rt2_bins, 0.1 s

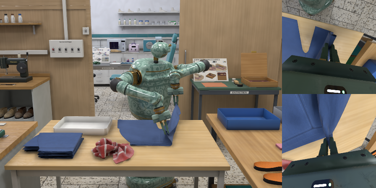R 627 -374 875, 39 7 -92, 58 76 31, 8. L 376 -39 942, 5 5 -100, 64 77 7, 8. Base. Camera 1806 -1512 1490, -76 61 -23, 63 78 -1

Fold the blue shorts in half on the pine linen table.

0 128 128 128 128 128 128 245 128 128 128 128 128 128 245 118 116 128
